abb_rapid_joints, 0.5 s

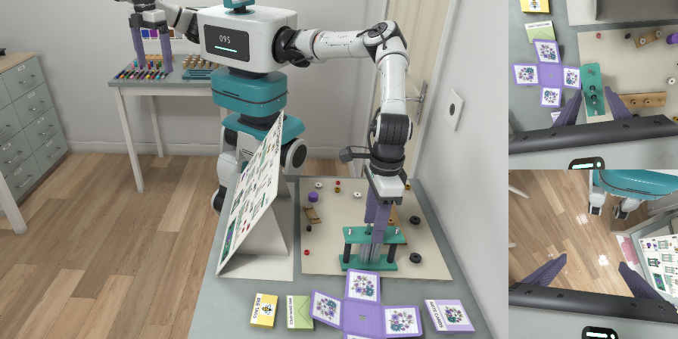R joints 128 34 -92 107 -54 99 -105, 355 -116 1166, 0 0 -100, 0 100 0, 128. L joints -34 110 2 63 -58 70 -77, 373 676 929, 0 0 -100, -77 -64 0, 57. Torso joints 379. Base. Camera 1054 912 1539, -63 -56 -55, -65 76 -3
T_ROB_R: MoveAbsJ [127.7,34.0,-92.0,106.7,-54.3,98.8,-105.0], vmax, fine, tool0;
T_ROB_R: g_MoveTo 128.0;
T_ROB_L: MoveAbsJ [-33.6,109.8,1.8,62.6,-58.3,70.1,-76.8], vmax, fine, tool0;
T_ROB_L: g_MoveTo 56.9;
Set_torso [379.0];
Set_base [0.0,0.0,0.0];

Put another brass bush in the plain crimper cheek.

T_ROB_R: MoveAbsJ [127.6,34.0,-92.0,106.9,-54.4,98.6,-104.9], vmax, fine, tool0;
T_ROB_L: MoveAbsJ [-2.8,112.9,-22.9,79.4,-60.9,71.4,-70.3], vmax, fine, tool0;
T_ROB_L: g_MoveTo 31.9;
Set_torso [380.4];
